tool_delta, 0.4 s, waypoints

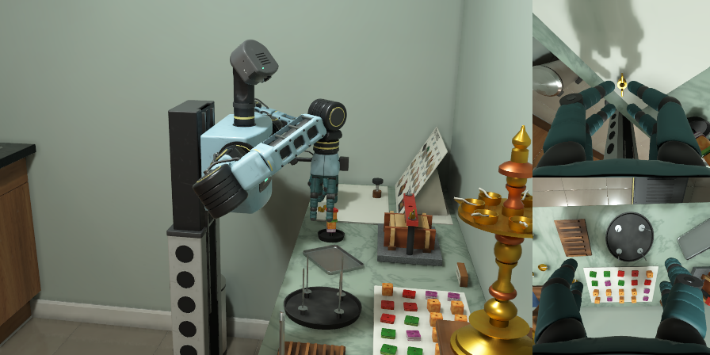R 138 481 1360, 0 100 0, 19 0 98, 112, tips 19 -66 131, 19 66 131, -19 66 131, -19 -66 131. L 206 703 2113, 0 100 0, 62 0 -79, 16, tips 19 16 131, 19 -16 131, -19 -16 131, -19 16 131. Base. Camera 776, 0 29 96, 100 0 0

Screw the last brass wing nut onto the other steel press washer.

R500500500r500500500 L499503499500500498499t500500500i500500500m500500500r500500500 B500500500
